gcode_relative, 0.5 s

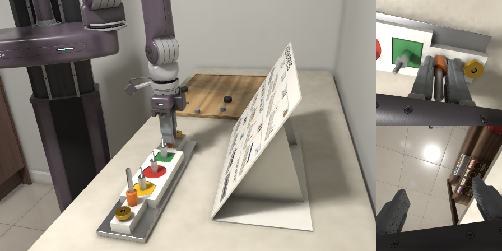R 332 -110 310, 0 0 -100, 0 100 0, 94. L 372 312 65, 0 0 -100, -89 46 0, 21. Base. Camera 1166 206 465, -89 17 -42, 22 97 -6

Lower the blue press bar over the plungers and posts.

T2 G91 G1 X0.4 Y0.5 Z-1.7 A-0.1 B0.2 C0.0 S30.5
